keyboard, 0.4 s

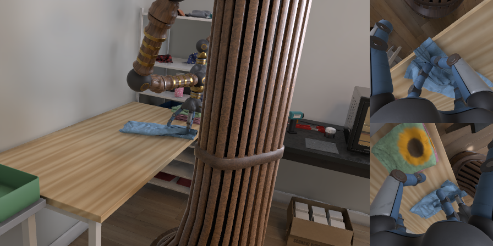R 121 443 1936, 0 100 0, -9 0 -100, 43, tips 0 -31 179, 144 0 159, 0 32 179, -146 0 157. L 77 596 1690, -10 99 -9, -19 -11 -98, 0, tips 0 11 177, 115 0 177, 0 -8 176, -115 0 177. Base. Camera 1427, 3 32 95, 100 -9 0

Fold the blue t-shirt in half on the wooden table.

L> a6 r6 w14 q2
